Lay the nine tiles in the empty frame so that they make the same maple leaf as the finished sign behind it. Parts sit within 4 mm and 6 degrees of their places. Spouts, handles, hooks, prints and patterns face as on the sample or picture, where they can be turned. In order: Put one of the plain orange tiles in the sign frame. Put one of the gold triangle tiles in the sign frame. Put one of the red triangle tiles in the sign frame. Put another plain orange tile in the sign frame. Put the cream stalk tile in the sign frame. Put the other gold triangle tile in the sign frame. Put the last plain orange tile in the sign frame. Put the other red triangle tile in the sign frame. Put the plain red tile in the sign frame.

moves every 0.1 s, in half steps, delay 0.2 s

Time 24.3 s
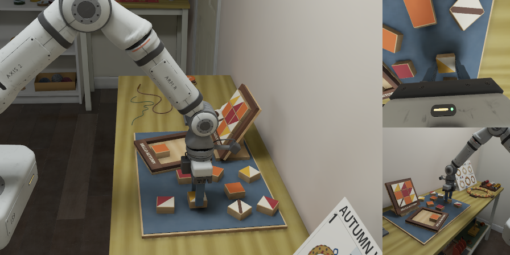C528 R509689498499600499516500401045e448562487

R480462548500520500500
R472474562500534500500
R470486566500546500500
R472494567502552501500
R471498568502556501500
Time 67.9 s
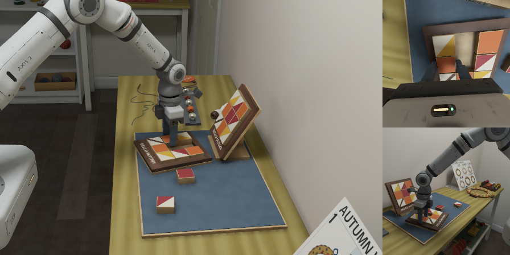C528 R488689572499600499539500408054e436570526

R500482500
R500468487500500500505
R500458466500502500500
R499460441500504500500
R498470418500508500500
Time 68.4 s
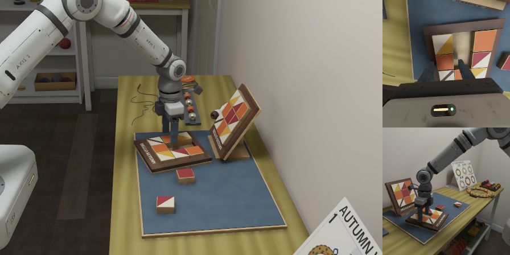C528 R489685570500600499539500408060e435567525

R498484404500512500500
R498494400500514500500
R498498400498514499500
R499500398497514501500
R499500398499514502500
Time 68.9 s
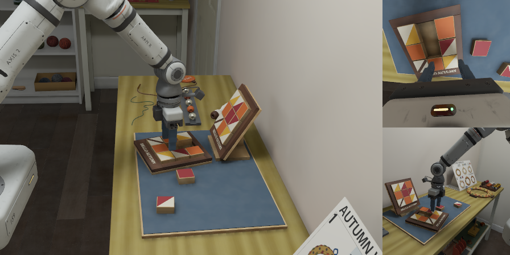C528 R488679547500600500530500405060e432557512

R498500400500516500500
R498498400500516500500
R498498400498514499500
R499500398498514499500
R498504400500514500500
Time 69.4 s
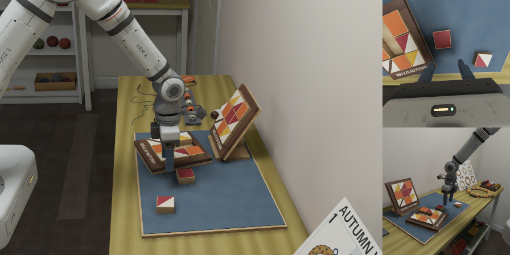C528 R488679520499600500517500401060e432551498

R499508407499514502500
R500514419497512501500
R499520441498508499500
R499520468500504500500
R499516488500502500500
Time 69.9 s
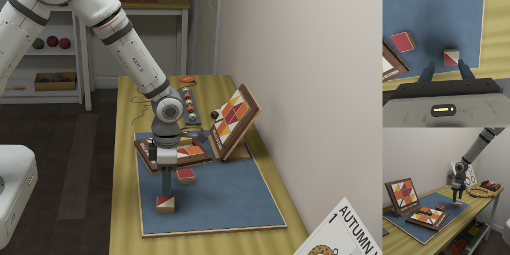C528 R488682496499600500505500400060e433548486

hold
hold
hold
hold
R500508500
R500518500
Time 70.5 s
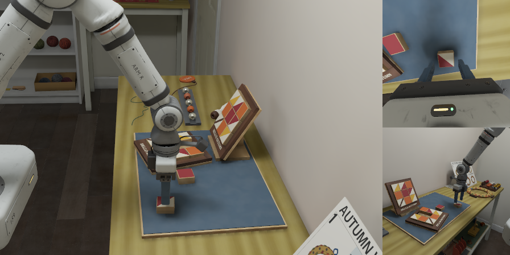C528 R488684494499600500504500400060e435550484

R500526500
R500526500
R500522500
R500516500500500500477
R500508500
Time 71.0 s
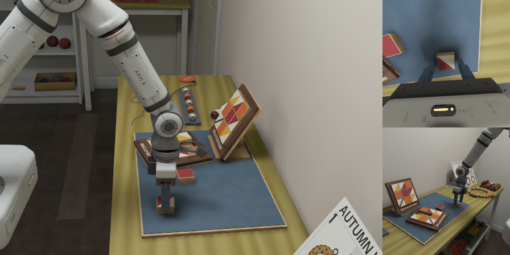C528 R488689494499600500504500400060e438552484

hold
hold
hold
hold
hold
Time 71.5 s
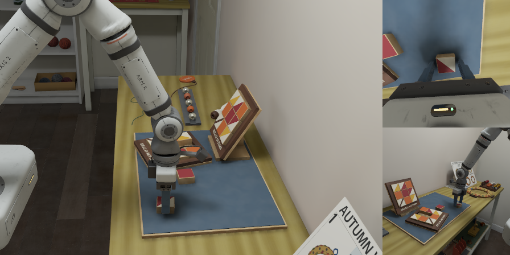C528 R488691494499600500504500400059e440554485

hold
hold
R500492500
R500480500
R500462504
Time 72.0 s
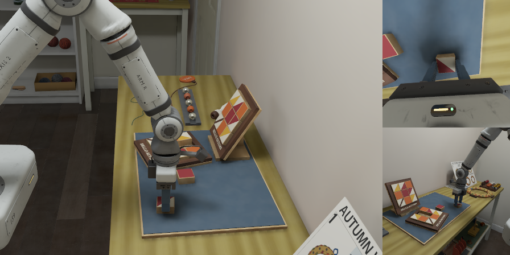C528 R488691494499600500504500400045e440554485

R501450512500498500500
R506452532500490500500
R512464556500478500500
R517478572500460500500
R517488576500446500500
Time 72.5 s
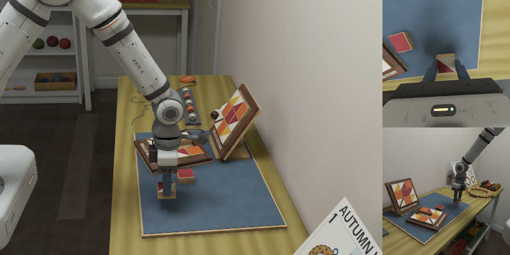C528 R489681498500600500509500400045e434549485

R515494575500440500500
R517498576500438500500
R517500576500438500500
R517500576500436500500
R517498576502436501500
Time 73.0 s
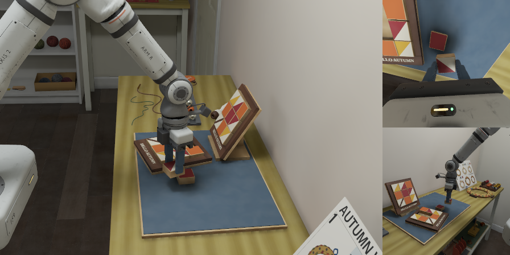C528 R493678519499600499557499418045e434551495

R517500576502438501500
R517500576501438498500
R515500575501436498500
R515500575500436500500
R517500576500436500500
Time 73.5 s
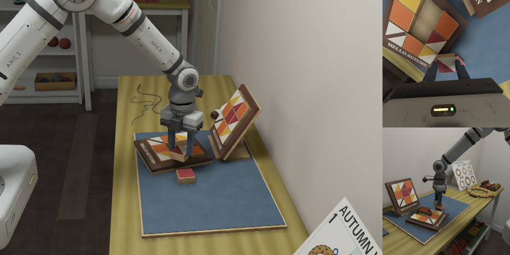C528 R497679537499600499590500457045e437557505

R517502576500438500500
R515504575502438501500
R515508566502444501500
R512514556501454498500
R507516535501470498500
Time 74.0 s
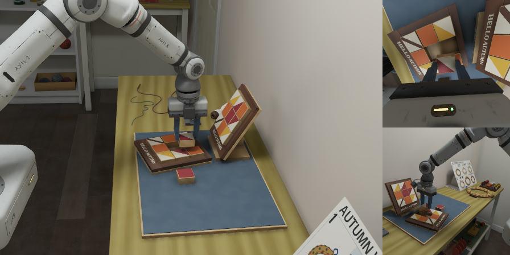C528 R502679559499600499598501520045e439565516

R502514514500484500500
R501506503
R500502500
hold
hold
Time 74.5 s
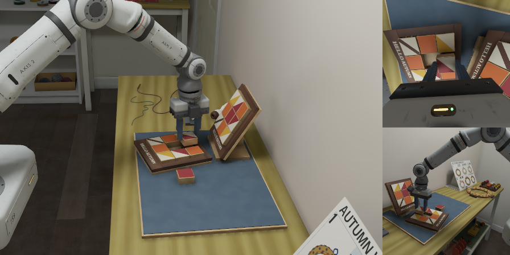C528 R503682566499600499592501539045e441571521

hold
R500502500
R500506500
R500510500
R500510500
R500510500
R502510501
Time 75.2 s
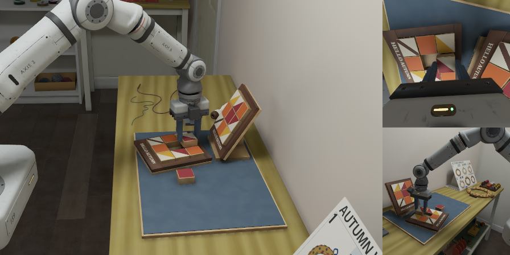C528 R503684566499600499592501539045e441572521

R502510501
R502510501
R500510500
R500510500
R502512501
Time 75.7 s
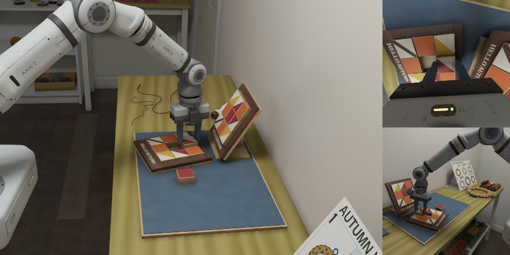C528 R503687566499600499592501539045e442574522

R502510501
R500506500501500498500
hold
hold
hold
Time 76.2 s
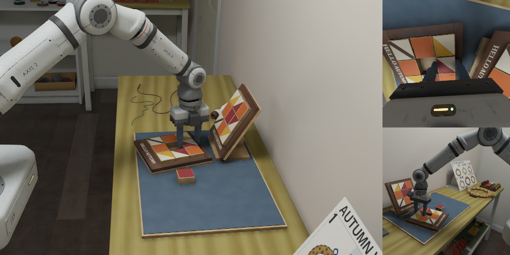C528 R503689566500600499592500539045e443575522

R500500500500500500510
hold
hold
hold
R500492500
R501480498
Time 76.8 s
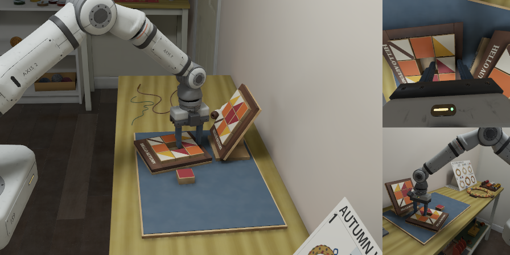C528 R503689566500600499592500539055e443575522

R499468484500502500505
R497458462
R496458435500506500500
R493472410500510500500
R492488394500514500500
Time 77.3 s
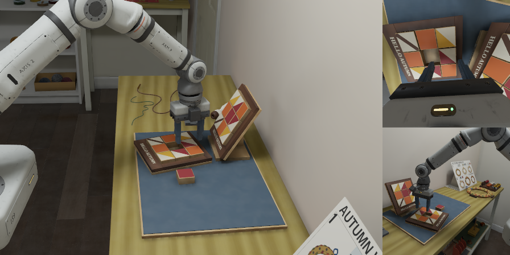C528 R503682561500600499593500538060e441570519

R492498390500516500500
R492506399499516502500
R493514410499514502500
R496518435497512501500
R498520465
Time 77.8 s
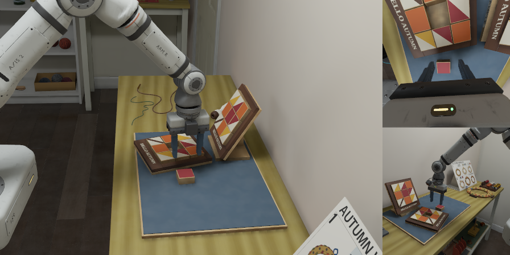C528 R502681534499600500597501525060e440559505

R498518487500502500500
hold
hold
hold
hold
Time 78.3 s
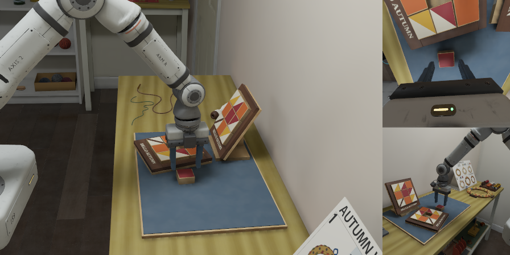C528 R501684527499600500598501521060e441559501

hold
R500506500
R500514500
R500520500
R500522500
R500520500
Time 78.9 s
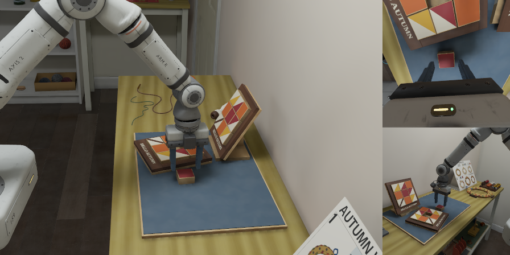C528 R501685527499600500598501521060e442560501

R500514500
R500506500
hold
R500500500500500500477
hold
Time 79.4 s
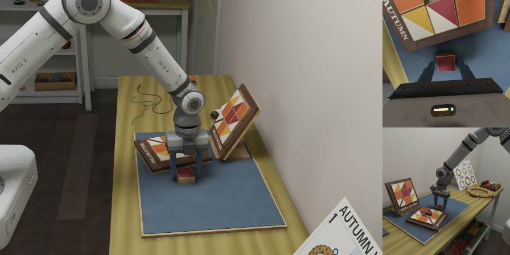C528 R501690527499600500598501521060e444562502

hold
hold
hold
hold
hold
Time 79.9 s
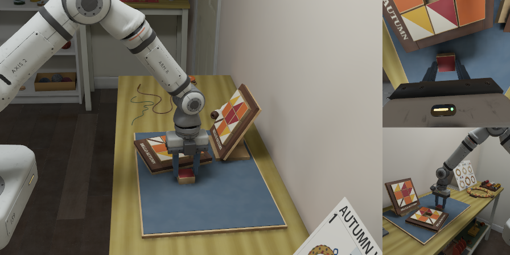C528 R501690527499600500598501521045e444563502

hold
R500488500
R499472502
R496452512
R492442528
R486450561500494500500
R479470588500490500500
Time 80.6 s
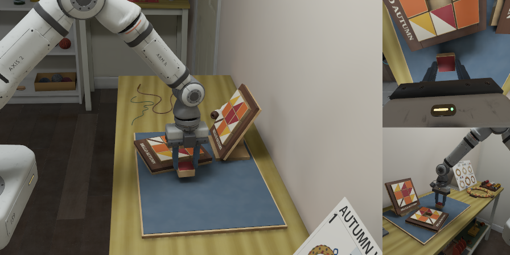C528 R501685528499600500598501521045e441560502

R476488602500484500500
R476498602500482500500
R479506593500482500500
R482512578500484500500
R488516550502490501500
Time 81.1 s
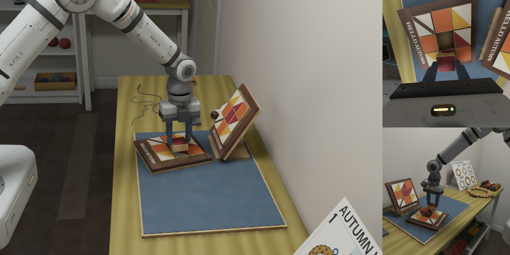C528 R496677550500600499595500531045e435559512

R494518524502494501500
R498512508
hold
hold
hold
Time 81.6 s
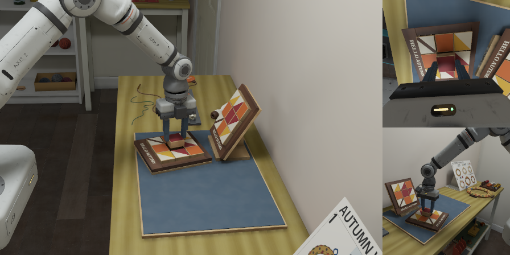C528 R493681562499600499592501539045e436563518

hold
R500502500
R500506500
R501510498
R501510498
R500508500
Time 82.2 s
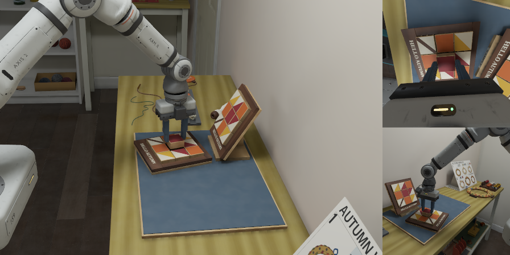C528 R493682562499600499592501539045e436564519

R500508500
R500508500
R500508500
R500508500
R500508500
